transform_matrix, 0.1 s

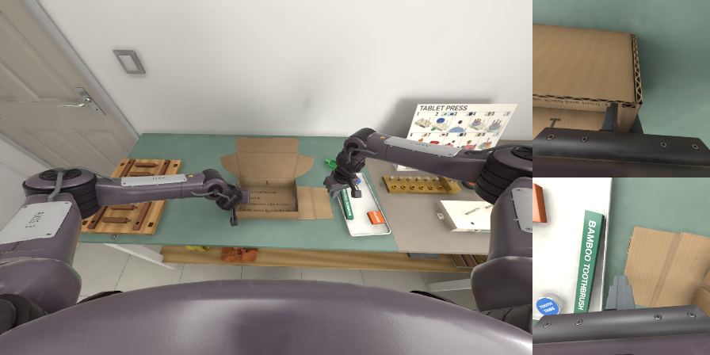R 497 -281 50, -2 -3 -100, -27 96 -3, 0. L 505 117 25, 51 0 -86, 1 100 1, 9. Base. Head 0 54. Camera 125 -1 694, 58 0 -81, 0 -100 0
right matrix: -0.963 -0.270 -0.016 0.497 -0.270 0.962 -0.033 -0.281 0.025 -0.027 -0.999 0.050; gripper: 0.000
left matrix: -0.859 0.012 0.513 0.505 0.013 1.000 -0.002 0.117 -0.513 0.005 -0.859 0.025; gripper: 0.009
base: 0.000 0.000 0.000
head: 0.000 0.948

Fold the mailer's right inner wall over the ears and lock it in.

right matrix: -0.989 -0.147 -0.022 0.499 -0.146 0.989 -0.035 -0.292 0.027 -0.031 -0.999 0.030
left matrix: -0.857 0.011 0.516 0.507 0.011 1.000 -0.004 0.116 -0.516 0.003 -0.857 0.018; gripper: 0.000
